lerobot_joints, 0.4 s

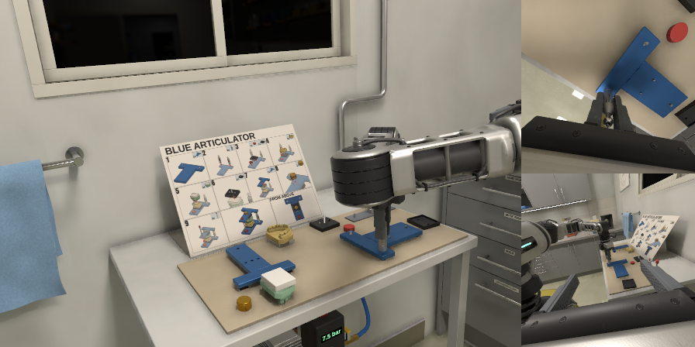R joints 22 26 8 124 -69 89 -37, 342 -116 270, 0 99 -15, 100 1 6, 110. L joints 66 81 -72 129 -96 88 77, 321 311 72, 0 0 -100, 49 -87 0, 17. Torso joints 441. Base. Camera -372 860 474, 90 -34 -28, -38 -92 -8
{"right_j1.pos": 21.7, "right_j2.pos": 25.7, "right_j3.pos": 8.0, "right_j4.pos": 124.3, "right_j5.pos": -68.9, "right_j6.pos": 89.0, "right_j7.pos": -37.1, "right_grip.pos": 100, "left_j1.pos": 65.9, "left_j2.pos": 80.5, "left_j3.pos": -71.8, "left_j4.pos": 129.2, "left_j5.pos": -96.4, "left_j6.pos": 88.1, "left_j7.pos": 77.4, "left_grip.pos": 15, "t1.pos": 440.7, "forward.pos": 0.0, "left.pos": 0.0, "turn_left.pos": 0.0}

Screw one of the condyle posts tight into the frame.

{"right_j1.pos": 21.7, "right_j2.pos": 25.7, "right_j3.pos": 8.0, "right_j4.pos": 124.3, "right_j5.pos": -68.9, "right_j6.pos": 89.0, "right_j7.pos": -37.1, "right_grip.pos": 100, "left_j1.pos": 64.7, "left_j2.pos": 80.3, "left_j3.pos": -70.5, "left_j4.pos": 129.2, "left_j5.pos": -96.5, "left_j6.pos": 88.5, "left_j7.pos": 23.5, "left_grip.pos": 0, "t1.pos": 440.8, "forward.pos": -0.2, "left.pos": 0.0, "turn_left.pos": 0.0}
